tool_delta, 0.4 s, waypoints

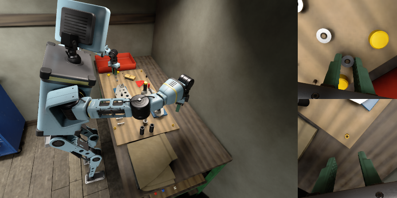R 252 700 712, 0 100 0, 31 0 95, 38. L -268 870 1320, 0 100 -1, -86 1 51, 21. Base. Camera 903, 6 67 74, 100 -9 0

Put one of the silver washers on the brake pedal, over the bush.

R500500500 L500499493500500500479 B500500500
